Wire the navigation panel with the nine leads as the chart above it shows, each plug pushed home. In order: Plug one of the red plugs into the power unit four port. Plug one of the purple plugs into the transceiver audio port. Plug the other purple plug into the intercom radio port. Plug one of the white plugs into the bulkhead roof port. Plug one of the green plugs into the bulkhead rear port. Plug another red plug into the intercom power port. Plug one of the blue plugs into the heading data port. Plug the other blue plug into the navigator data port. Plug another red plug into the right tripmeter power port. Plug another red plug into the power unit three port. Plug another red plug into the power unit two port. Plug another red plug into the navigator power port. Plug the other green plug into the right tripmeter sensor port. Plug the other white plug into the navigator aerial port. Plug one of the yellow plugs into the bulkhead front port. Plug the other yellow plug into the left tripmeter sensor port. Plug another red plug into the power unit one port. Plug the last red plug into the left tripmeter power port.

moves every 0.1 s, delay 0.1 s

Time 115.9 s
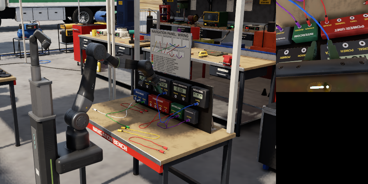C516 R535666820546585526451500587028e432583764

R494515442500517501500
R496516441500517501500
R497516440499517500500
R497516440499517500500
R496517441500517500500
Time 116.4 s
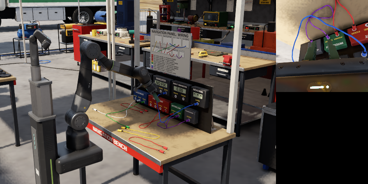C516 R532673789551586511480500598028e426580754

R496517441500517500500
R496517441499517500500
R496517441499516501500
R496517441500517501500
R497516441500517500500
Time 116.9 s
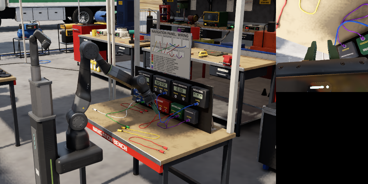C516 R530683757551586495510500599028e426580749

R496516441499517500500
R496517441499517500500
R496516442499516500500
R496516443499516500500
R496516445500516500500
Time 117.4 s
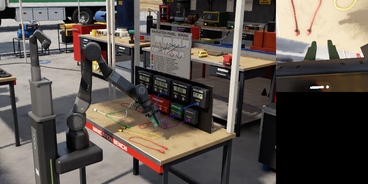C516 R528692725546586480540500592028e432581743

R497518448500516501500
R500521458499514500500
R504522470499512500500
R504518484500509500500
R504512493500505500500
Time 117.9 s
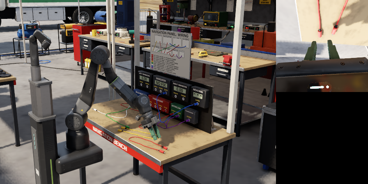C516 R527703701539587469563500578028e445585737

R502506498
hold
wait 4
R499499501
hold
hold
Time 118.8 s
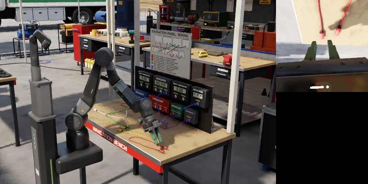C516 R528706699537587467566500575028e449587736

hold
R501506499500501500500
R504513497
R506518495500502501500
R507520494501502501500
R506517495
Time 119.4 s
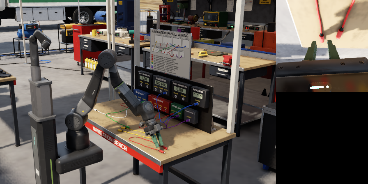C516 R530712697535587467568500573028e454590734

R504513496
R502509498
R501506498500500499472
R500503499
R500500500500500500500
